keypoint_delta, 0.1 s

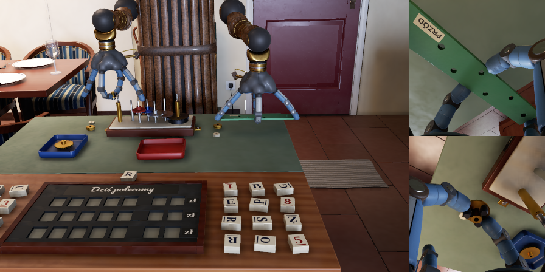R -358 471 1594, 1 100 0, -31 1 -95, 30, tips 0 -26 162, 121 0 175, 0 24 163, -126 0 173. L 172 533 1464, 0 100 0, 5 0 100, 35, tips 0 30 163, 139 0 164, 0 -25 163, -137 0 164. Base. Camera 1337, -1 37 93, 100 3 0

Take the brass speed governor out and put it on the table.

R490514510492501488509501514t500503499m500495497r494500495 L500500500499499485501499514t500484489i492500506m500524482r507500505 B500500500
